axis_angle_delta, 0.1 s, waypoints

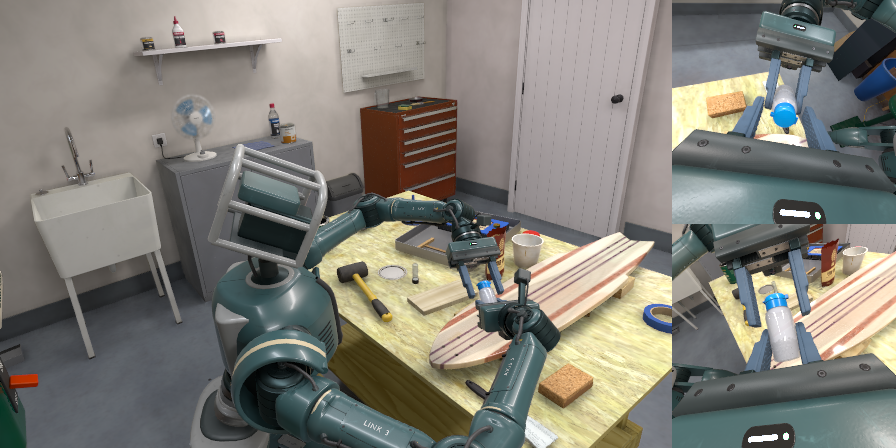R 496 -19 211, 0 94 -34, 100 0 -1, 32. L 496 5 233, 2 -82 -57, -100 -1 -2, 54. Base. Camera 129 -836 794, 5 92 -39, 99 -9 -8

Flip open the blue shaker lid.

right position: 0.0 0.0 0.0; gripper: 2.4
left position: -0.3 2.0 1.5; rotation: 0.02 -0.55 0.84 19.0
base: 0.0 0.0 0.0
